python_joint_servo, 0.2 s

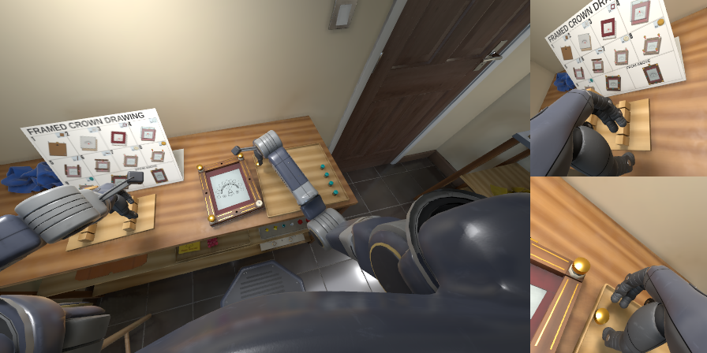R joints 2 27 -25 82 -4 -72 25, 575 -98 860, 0 0 -100, 100 -4 0, 35, tips 15 23 124, 24 73 125, 6 73 125, -10 40 65, -21 39 58. L joints 83 95 -102 134 47 -75 91, 373 311 1001, 0 0 -100, -87 -50 0, 35, tips 15 -22 124, 24 -71 125, 7 -72 125, -10 -40 66, -21 -39 60. Torso joints 620. Base. Head -13 57. Camera 101 -14 1467, 53 -12 -84, -22 -97 0
right.servo_j([0.042, 0.473, -0.428, 1.426, -0.075, -1.264, 0.441])
right.gripper.move(0.035)
right.move_thumb(0.015, 0.023, 0.124)
right.move_index(0.024, 0.073, 0.125)
right.move_middle(0.006, 0.073, 0.125)
right.move_ring(-0.010, 0.040, 0.065)
right.move_little(-0.021, 0.039, 0.058)
left.servo_j([1.445, 1.654, -1.782, 2.346, 0.819, -1.318, 1.583])
left.gripper.move(0.035)
left.move_thumb(0.015, -0.022, 0.124)
left.move_index(0.024, -0.071, 0.125)
left.move_middle(0.007, -0.072, 0.125)
left.move_ring(-0.010, -0.040, 0.066)
left.move_little(-0.021, -0.039, 0.060)
torso.move(0.620)
base.move(0.000, 0.000, 0.000)
head.move(-0.227, 1.000)

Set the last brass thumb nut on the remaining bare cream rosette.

right.servo_j([0.000, 0.490, -0.422, 1.366, -0.147, -1.264, 0.576])
right.gripper.move(0.037)
right.move_thumb(0.015, 0.021, 0.125)
right.move_index(0.024, 0.072, 0.125)
right.move_middle(0.006, 0.074, 0.125)
right.move_ring(-0.010, 0.040, 0.066)
right.move_little(-0.021, 0.039, 0.060)
left.move_little(-0.021, -0.040, 0.059)
head.move(-0.225, 0.999)
